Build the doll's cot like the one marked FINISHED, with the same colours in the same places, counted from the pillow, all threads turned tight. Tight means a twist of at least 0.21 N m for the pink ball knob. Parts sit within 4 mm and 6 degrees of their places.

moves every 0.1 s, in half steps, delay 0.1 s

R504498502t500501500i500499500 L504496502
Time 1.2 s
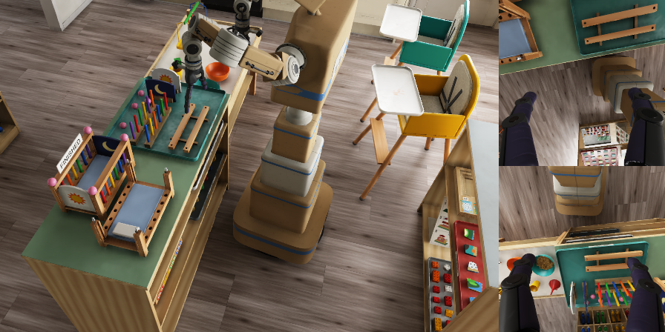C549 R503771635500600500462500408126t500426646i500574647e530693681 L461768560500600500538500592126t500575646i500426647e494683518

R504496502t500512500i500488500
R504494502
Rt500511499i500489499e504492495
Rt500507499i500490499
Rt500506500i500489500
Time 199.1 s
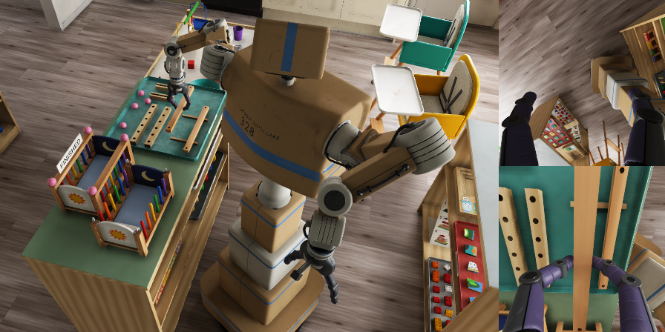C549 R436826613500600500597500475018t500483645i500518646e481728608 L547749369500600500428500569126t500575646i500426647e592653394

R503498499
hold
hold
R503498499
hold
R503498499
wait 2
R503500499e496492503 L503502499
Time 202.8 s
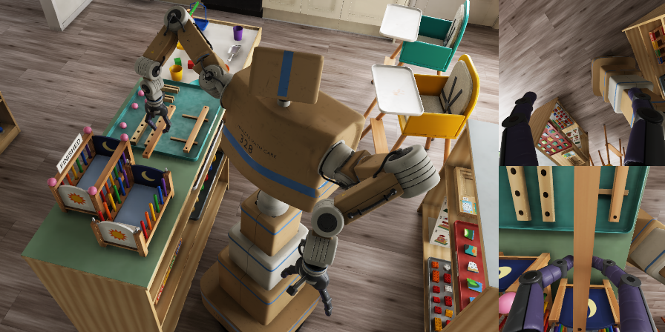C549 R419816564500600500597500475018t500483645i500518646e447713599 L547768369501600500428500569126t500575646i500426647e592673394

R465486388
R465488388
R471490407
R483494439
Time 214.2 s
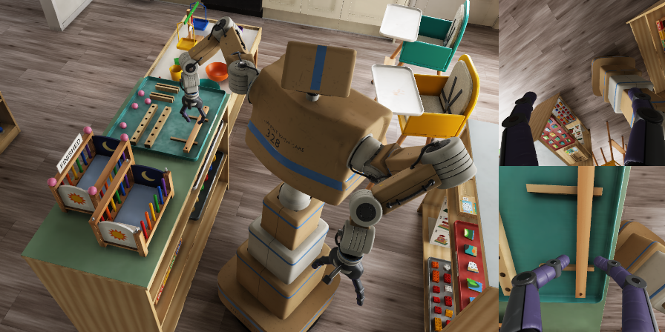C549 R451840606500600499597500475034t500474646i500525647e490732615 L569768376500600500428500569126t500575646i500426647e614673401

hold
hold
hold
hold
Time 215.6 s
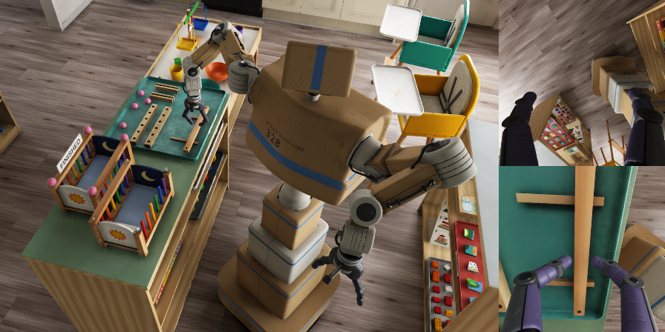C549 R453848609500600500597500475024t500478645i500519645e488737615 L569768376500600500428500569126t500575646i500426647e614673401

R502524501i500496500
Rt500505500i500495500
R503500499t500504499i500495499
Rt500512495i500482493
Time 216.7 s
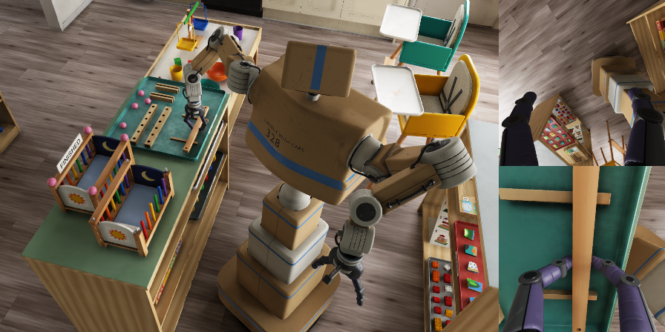C549 R452855609500600500597500475018t500482646i500516646e486741614 L569768376500600500428500569126t500575646i500426647e614673401

R503476499e509488504
R503460499e513478506
R500444496e510464507
R488424483e502454505
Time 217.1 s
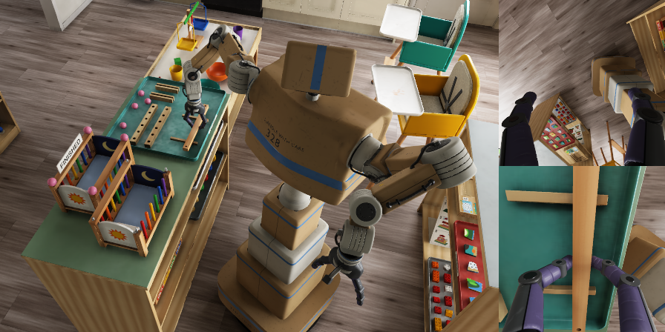C549 R452851609500600500597500475018t500482646i500516646e488739614 L569768376501600500428500569126t500575646i500426647e614673401

R472410465e492452503
R455412445e475462497
R444424431e454478489 Le499500497
R433438422e436490481 Le501502498
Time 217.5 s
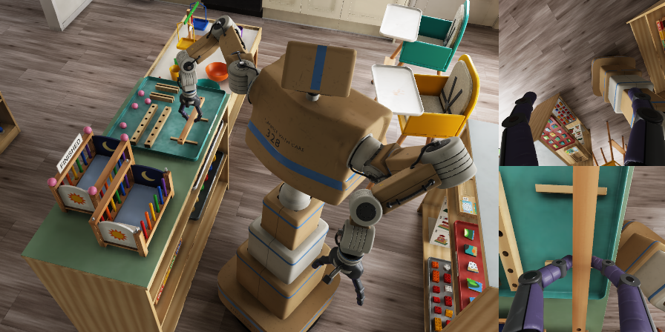C549 R447834603500600500597500475018t500482646i500517646e487730615 L569768376501600500428500569126t500575646i500426647e614673401

R432450419e430500475
R429456416e419504470
R429462416e413498459 Le499500497
R427466412e411494449
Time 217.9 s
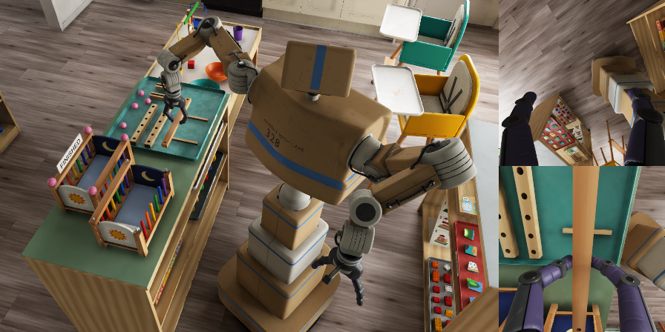C549 R433824586500600500597500475018t500482646i500516646e473729610 L569768376500600500428500569126t500575646i500426647e614673400

R432470410e416504444
R436468407
R443468406
R451468408
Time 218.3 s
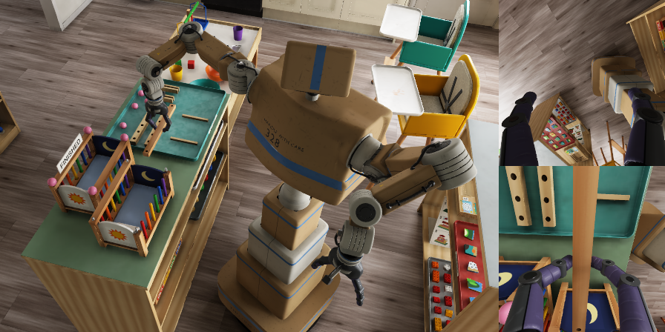C549 R418818568500600500597500475018t500482646i500516646e456729599 L569768376500600500428500569126t500575646i500426647e615673400

R459470410
R467468407
R472464400
R480462393e453466413
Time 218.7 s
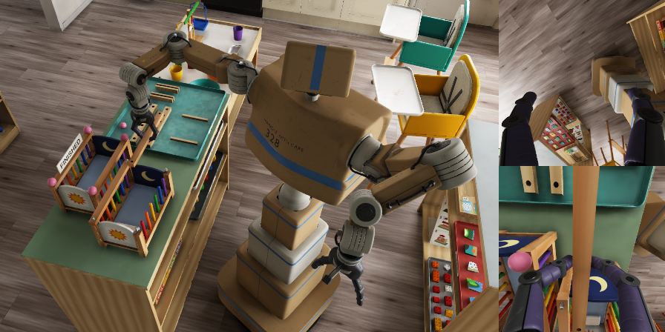C549 R409812548500600500597500475018t500482646i500516646e443730585 L569768376500600500428500569126t500575646i500426647e615673400

R487458388e458454407
R503462386e466450404
R513462389e476450411
R521464390e484450408
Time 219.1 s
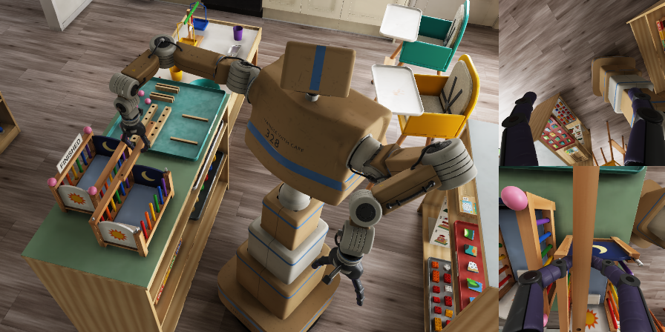C549 R406805526500600500597500475018t500482646i500516646e435722567 L569768376501600500428500569126t500575646i500426647e615673401

R528466389e489460406
R530476390e495470404
R533486389e500476398
R529510397e503494402
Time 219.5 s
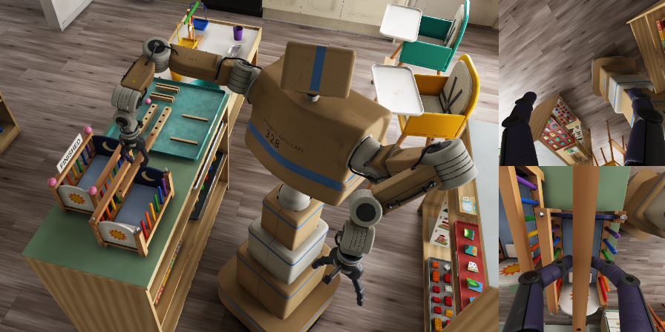C549 R410799503500600500597500475018t500482646i500516646e433713549 L569768376500600500428500569126t500575646i500426647e615673401

R525540410e504518409
R518554438e500538434
R510554469
R505536494
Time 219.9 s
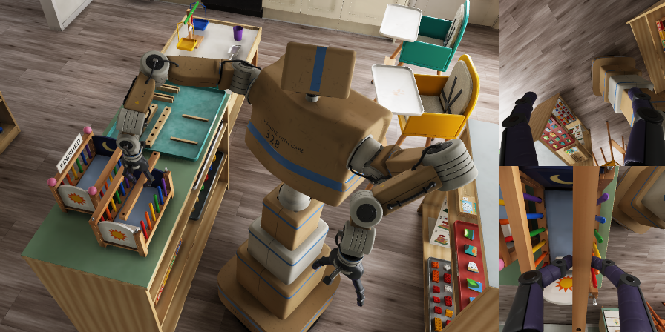C549 R415805484500600501597500475018t500482646i500516646e433715531 L569768375500600500428500569126t500575646i500426647e615673401

hold
R503500504
hold
hold
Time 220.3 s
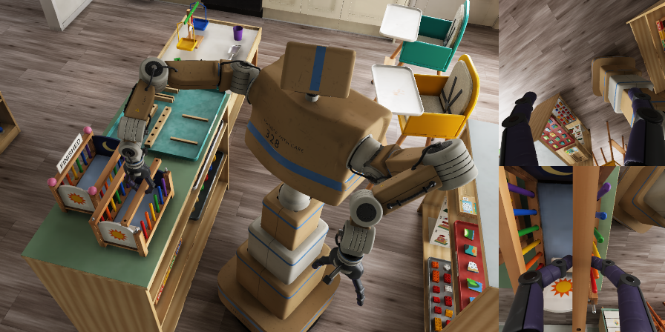C549 R416810483500600500597500475018t500482646i500516646e433718530 L569768376500600500428500569126t500575646i500426647e616673401

hold
hold
R500496504
hold
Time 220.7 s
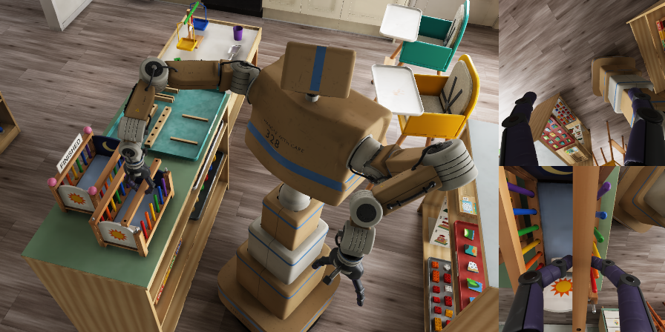C549 R416811483500600500597500475018t500482646i500516646e433718530 L569768376500600500428500569126t500575646i500426647e615673401

hold
hold
R518498500
R533500496
R541502493499500497500
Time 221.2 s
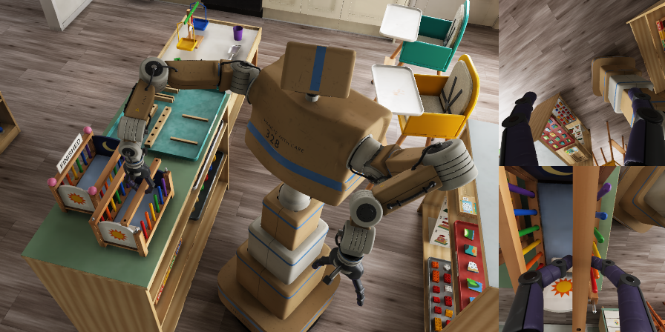C549 R417810483500600500597500475018t500482646i500516646e433718530 L569768376500600500428500569126t500575646i500426647e615673401

R539504492
R527510495
R513514500
R505510503
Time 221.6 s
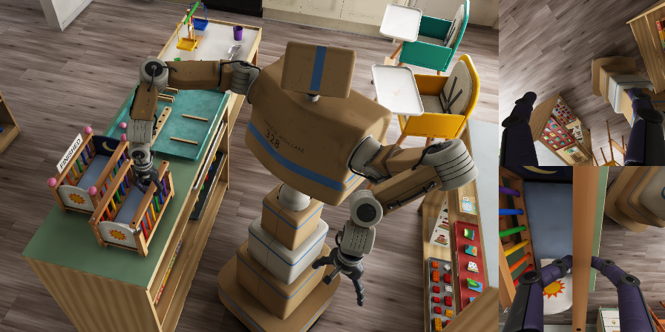C549 R424812481501600500597499475018t500482646i500516646e433719530 L569768376500600500428500569126t500575646i500426647e615673401

R502504501
R501502503
R499502502
R502502501
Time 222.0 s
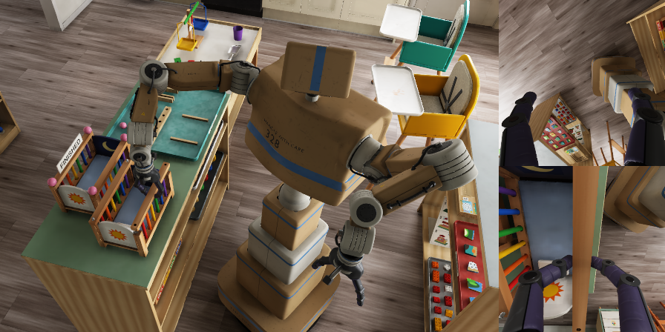C549 R424814481501600500597499475018t500482646i500516646e433721530 L569768376500600500428500569126t500575646i500426647e615673401

R504502500
R505502503
hold
R501502503
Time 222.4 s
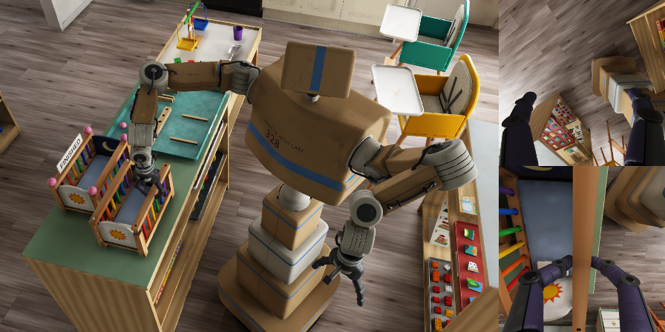C549 R424815481501600500597499475018t500482646i500516646e433721529 L569768376500600500428500569126t500575646i500426647e615673401

R501502503
hold
R501498503
hold
hold
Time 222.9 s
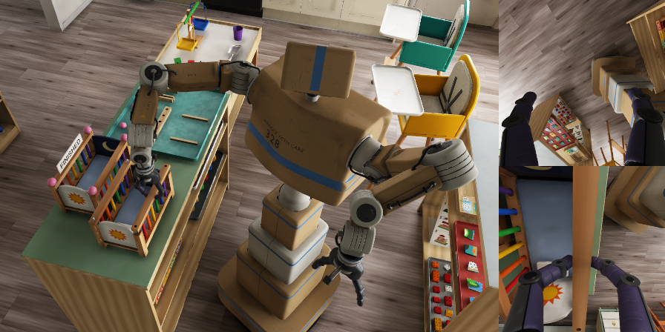C549 R424816481501600500597499475018t500482646i500516646e432722529 L569768376500600500428500569126t500575646i500426647e615673401

R501506503
R501514503
R504516502
R504514502t500517493i500475488
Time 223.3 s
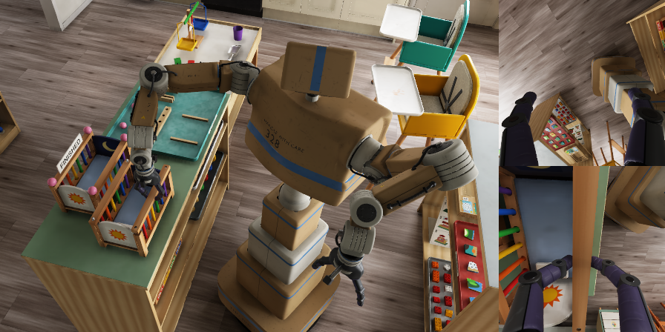C549 R424818481501600500597499475018t500482646i500516646e432723529 L569768376500600500428500569126t500575646i500426647e615673401

R501512503t500506498i500491497
R501510503t500499500i500501500
Rt500497500i500503500
Rt500495500i500505500
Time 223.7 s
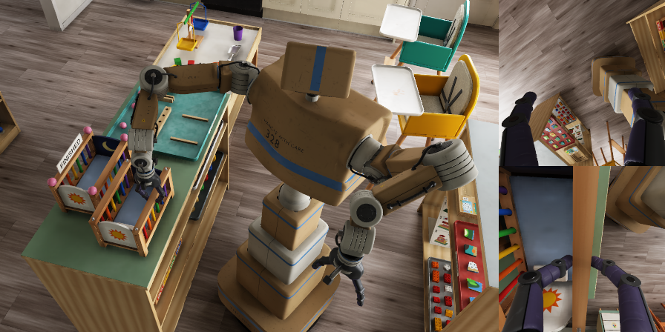C549 R424821481501600500597499475021t500481646i500518647e432725528 L569768376500600500428500569126t500575646i500426647e615673401

Rt500491500i500509500
Rt500493500
Rt500496500i500505500
Rt500501500i500498500
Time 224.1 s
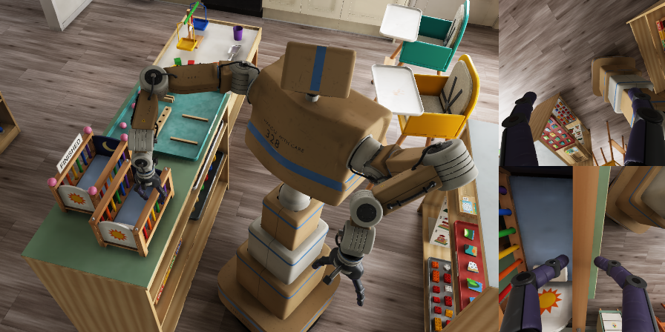C549 R424821481501600500597499475037t500473646i500526647e432725528 L569768376500600500428500569126t500575646i500426647e615673401

Rt500508498i500488497
Rt500504500i500497500
Rt500508498i500488497
R501494503t500509498i500488496
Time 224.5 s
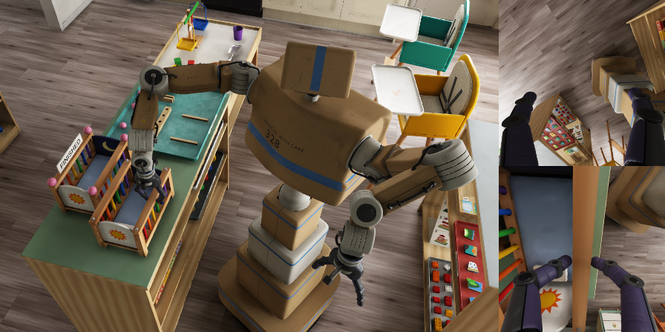C549 R424821481501600500597499475026t500478645i500520646e432725528 L569768376500600500428500569126t500575646i500426647e615673401

R501482503t500505499i500493498
R502464501t500495501i500506501
R502444501t500490501i500511501
R502438501t500490501i500512502
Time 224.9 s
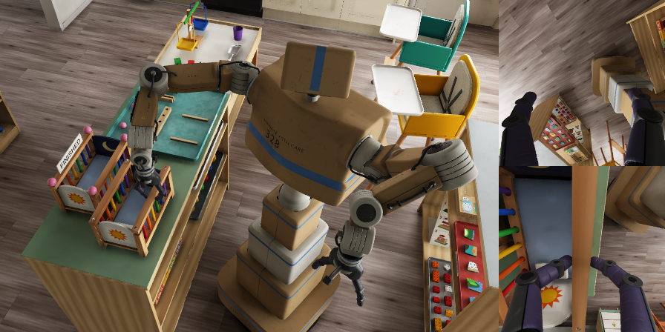C549 R424817481501600499597499475024t500478645i500519645e432723529 L569768376500600500428500569126t500575646i500426647e615673401

R504448502i500509501
R501464503t500498500
Ri500501500
R501492503
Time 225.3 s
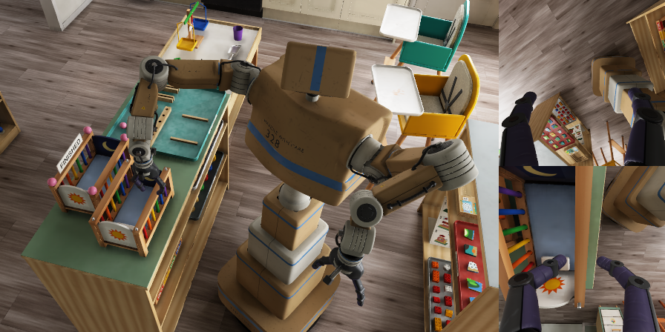C549 R424808481501600499597499475043t500470646i500529647e433718531 L569768376500600500428500569126t500575646i500426647e615673401

hold
hold
B499500501
B496496505
B489491512
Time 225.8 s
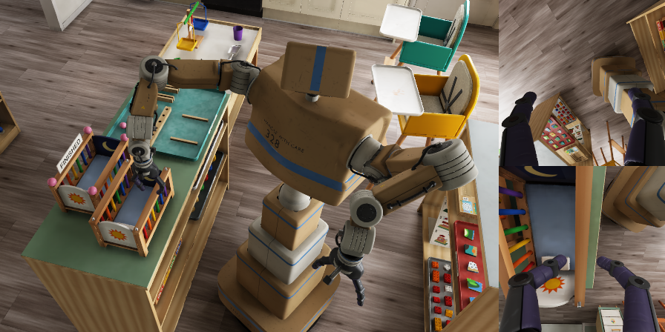C549 R424808481501600500597499475042t500470646i500529647e433718531 L569768376500600500428500569126t500575646i500426647e616673401

B481484521
B473477529
B467471536
B462466542
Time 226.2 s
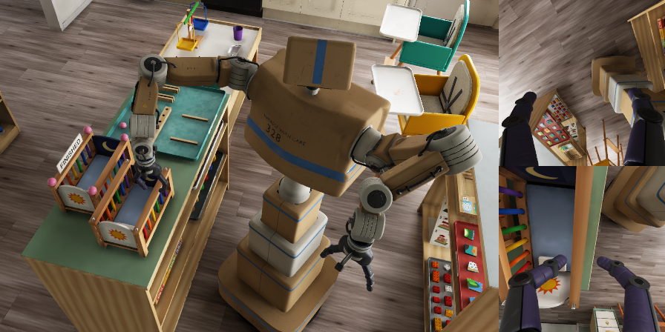C549 R426807484501600500598499482042t500470646i500529647e432717534 L578768388500600500423500564126t500575646i500426647e622673414

B458463547
B453458552
B452457553
B451456555
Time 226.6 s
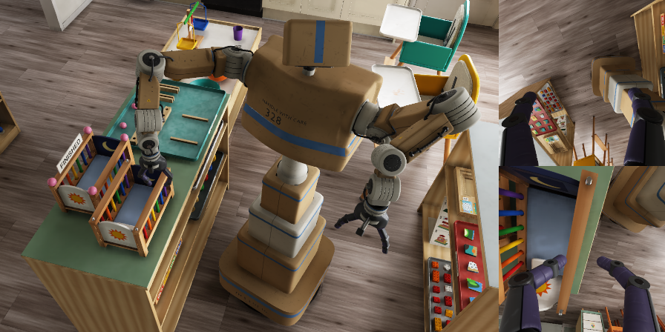C549 R430807490501600500600499496042t500470646i500529647e429717539 L594768416500600500415500553126t500575646i500426647e632673445

B452457554
B454458552
B456460549
R500498500 B460464545
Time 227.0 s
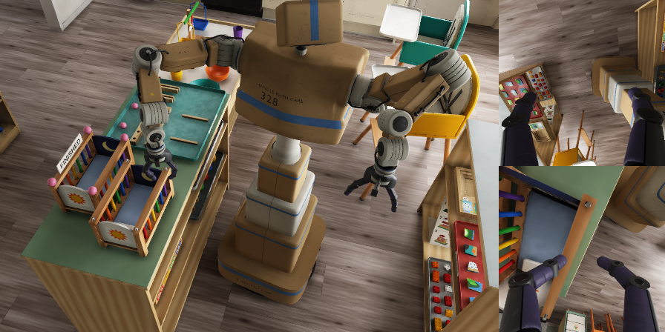C549 R433807497501600500599499511042t500470646i500529647e424718545 L606768449500600500408500540126t500575646i500426647e640673484

B464469540
B471475532
B479481523
B486487516
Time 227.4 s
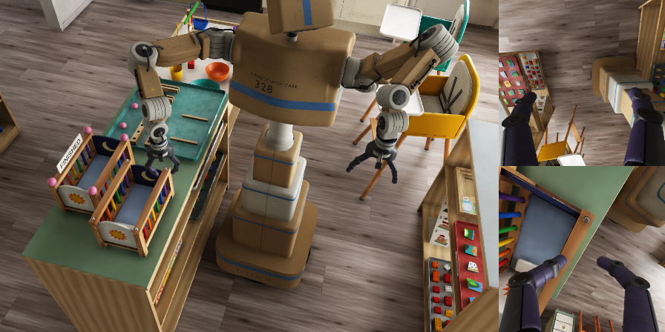C549 R434807502501600500598499521042t500470646i500529647e420718549 L611768472500600500404500530126t500575646i500426647e641673513

B493494508
hold
hold
hold
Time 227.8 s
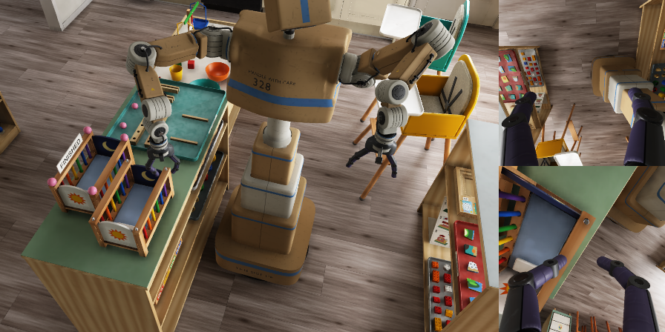C549 R434808502501600500597499523042t500470646i500529647e419718550 L612768476500600500404500528126t500575646i500426647e641673520

hold
hold
hold
hold
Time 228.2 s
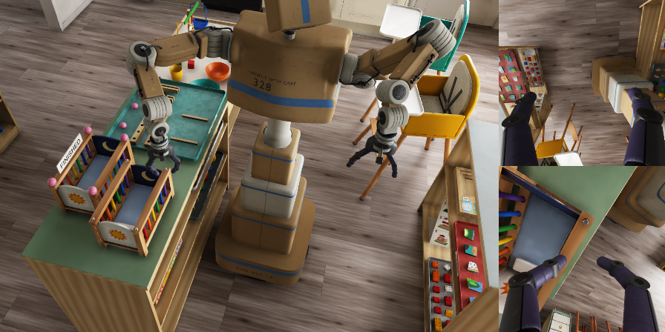C549 R434807503501600500597499523042t500470646i500529647e419718550 L612768477500600500404500528126t500575646i500426647e641673520

hold
R497474505
R492448512500496500500e501460512
R472432531500488500500e489452532
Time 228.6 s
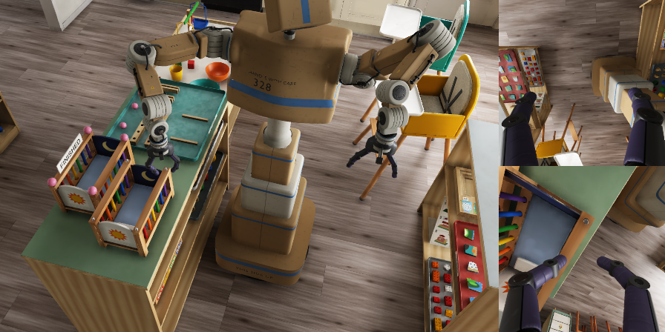C549 R434804503501600500597499524042t500470646i500529647e419717551 L612768476500600500404500528126t500575646i500426647e641673520

R449436551500482500500e477458553
R431460567500476500500e466480568
R419488577500470500500
R416512580502468501500
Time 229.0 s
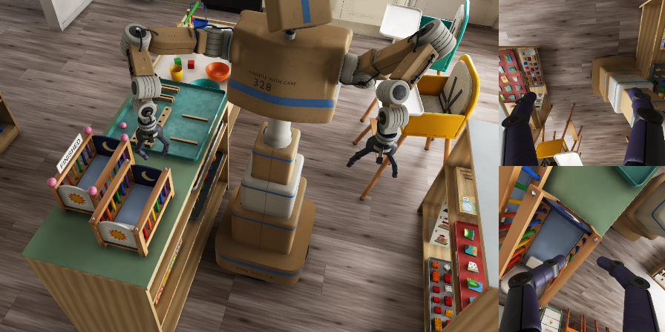C549 R423794513501600500593499537042t500470646i500529647e414709562 L612768477500600500404500528126t500575646i500426647e641673520

R416522580502470501500
R418526579501470503500
R420528579499470502500
R424528581499468502500
